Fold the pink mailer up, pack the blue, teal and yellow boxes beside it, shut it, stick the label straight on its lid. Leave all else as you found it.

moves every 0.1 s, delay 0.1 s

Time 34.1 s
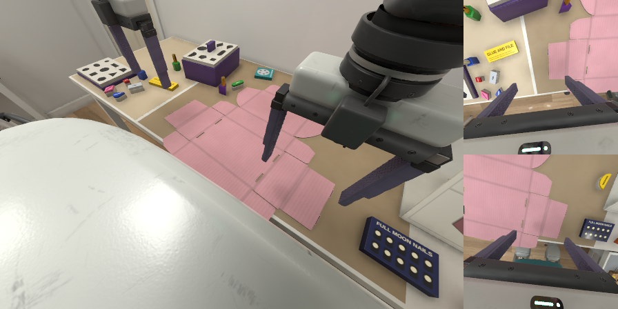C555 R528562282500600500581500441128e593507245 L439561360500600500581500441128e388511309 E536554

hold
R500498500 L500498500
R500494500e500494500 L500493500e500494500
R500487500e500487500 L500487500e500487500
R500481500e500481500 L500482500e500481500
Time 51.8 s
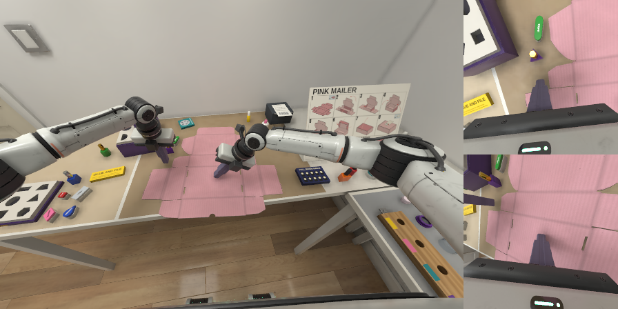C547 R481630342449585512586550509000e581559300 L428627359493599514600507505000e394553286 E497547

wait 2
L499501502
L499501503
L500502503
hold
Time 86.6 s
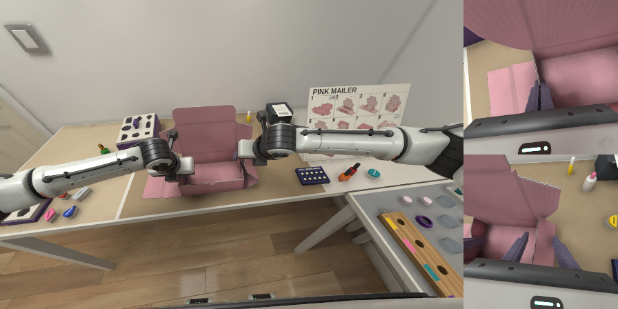C547 R509612350478581554598519512064e597548296 L451630340496592540600501508003e388562277 E497547

hold
R500502503
R500503503
hold
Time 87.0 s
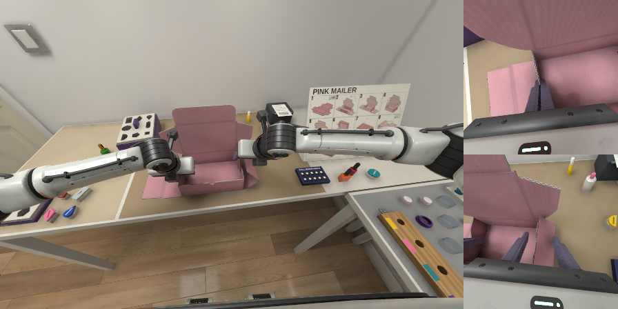C547 R509612350478581554598519511064e597548296 L451630340496592540600501508003e388562277 E497547

hold
hold
R499488500493498505484 L501515499
R501476499486497511500 L501517499
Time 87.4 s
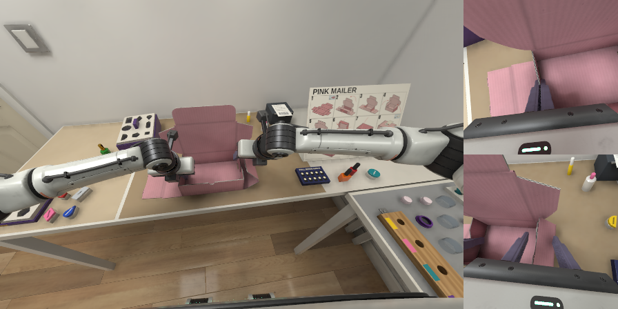C547 R510612350478581554598519511064e597548296 L451630340496592540600501508003e388562277 E497547

R510480501484496516500 L501518499
R519494503485494520500
R525507505486494522500
R524515505488495522500
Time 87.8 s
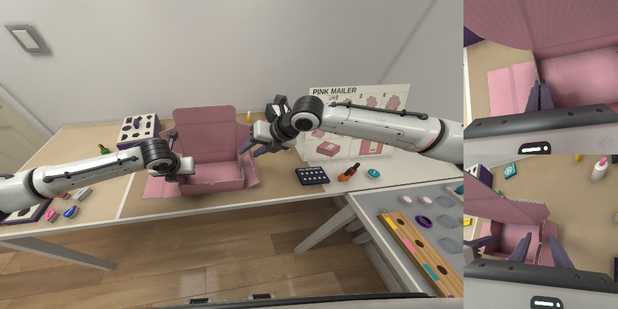C547 R514605350457583534590542511048e607546289 L451630341496592540600501508003e388562278 E497547

R516524504490496520500
R507531503492496516500e502523491
R497529502495496512500
R488520502498498507500
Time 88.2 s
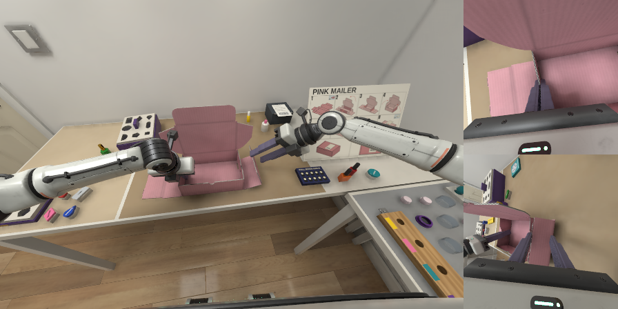C547 R521614351432571518573568508048e613555281 L451630341496591540600501508003e388562278 E497547

R482508502
R479499503502502498495
R479494504504504493500
R477491505506505490487
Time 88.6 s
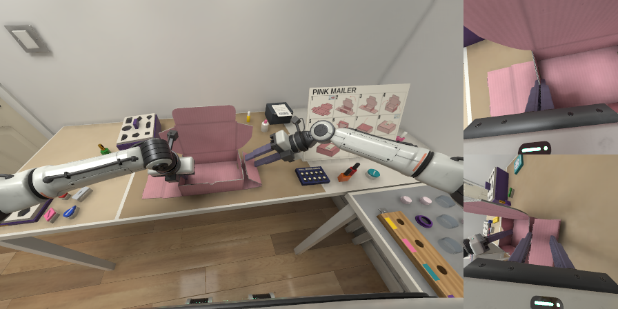C547 R515618351428567517569572508049e610559283 L451630341496591540600501508003e388562278 E497547

R478495505509505485500
R481499505511506481500
R483501505514507480500
R485502505514506481500
